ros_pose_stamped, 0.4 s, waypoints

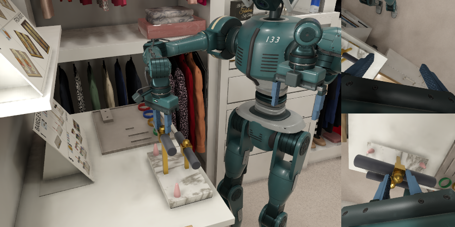R 516 -68 220, 0 0 -100, 12 -99 0, 36. L 308 267 338, 0 0 -100, 0 100 0, 110. Base. Camera 1034 617 710, -56 -69 -46, -77 64 -4
right_pose: {position: {x: 0.5164, y: -0.0678, z: 0.2198}, orientation: {x: 0.998, y: 0.062, z: -0.001, w: 0.001}}
right_gripper: {position: 0.0362}
left_pose: {position: {x: 0.3082, y: 0.2667, z: 0.3380}, orientation: {x: -0.001, y: 1.000, z: 0.000, w: 0.000}}
left_gripper: {position: 0.1100}
base: {forward: 0.0000, left: 0.0000, turn_left: 0.000}

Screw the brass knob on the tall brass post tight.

right_pose: {position: {x: 0.5166, y: -0.0681, z: 0.2194}, orientation: {x: 0.998, y: 0.061, z: -0.002, w: 0.000}}
right_gripper: {position: 0.0002}
left_pose: {position: {x: 0.3082, y: 0.2666, z: 0.3380}, orientation: {x: -0.001, y: 1.000, z: 0.000, w: 0.000}}
base: {forward: -0.0004, left: -0.0002, turn_left: 0.000}
